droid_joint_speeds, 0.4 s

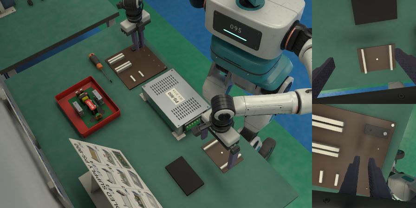R joints 70 108 -70 134 -85 86 -53, 257 -422 81, 0 1 -100, -98 17 0, 18. L joints 111 34 -103 83 -73 91 -148, 519 191 167, 0 0 -100, -26 -97 0, 128. Torso joints 299. Base. Camera 1035 475 1267, -40 -43 -81, -65 75 -8

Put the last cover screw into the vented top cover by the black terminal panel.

[0.05, 0.45, -0.32, -0.03, -0.06, -0.22, -2.51, 0.86, -0.01, 0.00, 0.00, 0.00, 0.00, -0.01, 0.00, 0.00, 0.005, 0.000, 0.000, 0.000]
